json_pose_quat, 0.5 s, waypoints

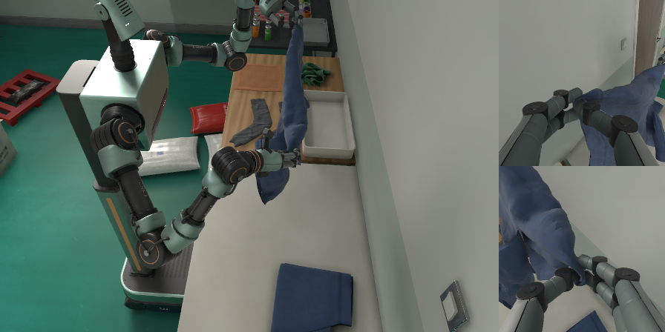R 570 -229 567, 68 60 -42, 73 -59 34, 0, tips 0 -8 146, 12 3 147, -12 4 148. L 569 189 732, 73 -62 -30, -68 -67 -29, 0, tips 0 -2 144, 12 -7 149, -12 -8 142. Base. Camera 488 -969 1336, -4 67 -74, 100 7 1
{"right": {"position": [0.570, -0.229, 0.567], "rotation": [0.089, -0.717, -0.441, -0.532], "gripper": 0.000, "thumb": [0.000, -0.008, 0.146], "index": [0.012, 0.003, 0.147], "middle": [-0.012, 0.004, 0.148]}, "left": {"position": [0.569, 0.189, 0.732], "rotation": [0.115, 0.705, -0.391, 0.581], "gripper": 0.000, "thumb": [0.000, -0.002, 0.144], "index": [0.012, -0.007, 0.149], "middle": [-0.012, -0.008, 0.142]}, "base": [0.000, 0.000, 0.000]}

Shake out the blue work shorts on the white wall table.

{"right": {"position": [0.538, -0.228, 0.531], "thumb": [0.000, 0.023, 0.126], "index": [0.012, -0.021, 0.132], "middle": [-0.012, -0.024, 0.131]}, "left": {"position": [0.537, 0.189, 0.696], "rotation": [0.118, 0.705, -0.392, 0.580], "thumb": [0.000, -0.027, 0.125], "index": [0.012, 0.024, 0.131], "middle": [-0.012, -0.001, 0.139]}, "base": [0.000, 0.000, 0.001]}
